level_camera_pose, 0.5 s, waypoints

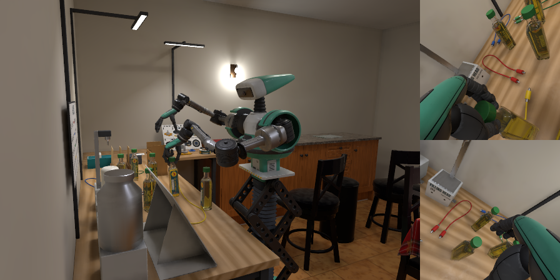R -261 190 1676, -1 100 0, -96 -1 -28, 96, tips 15 -12 123, 21 106 124, 4 106 125, -13 107 122, -28 104 102. L -195 329 1433, 0 100 1, 98 1 -20, 16, tips 15 -32 124, 25 -61 125, 6 -66 125, -10 -43 56, -22 -41 51. Base. Camera 547, 0 15 99, 100 -1 0
R435547669499600500404499472096t500500500i500500500m500500500r500500500l500500500 L451582608500600501598501480016t500500500i500500500m500500500r500500500l500500500 B500500500

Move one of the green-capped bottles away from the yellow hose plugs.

L472582621500600501598500480002t503475491i497513495m500513494
